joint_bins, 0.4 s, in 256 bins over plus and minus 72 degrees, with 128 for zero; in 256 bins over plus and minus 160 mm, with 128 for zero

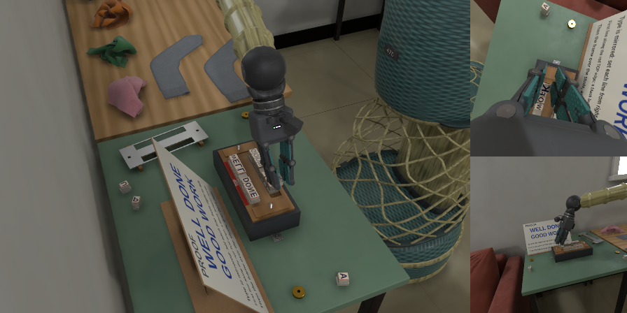R joints 103 9 82 93 107 59 -9, 675 295 133, 0 42 -91, 100 -1 -1, 19. Torso joints 486. Camera 973 863 822, -24 -67 -70, -94 35 -2

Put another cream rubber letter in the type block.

127 128 127 128 127 127 126 0 128
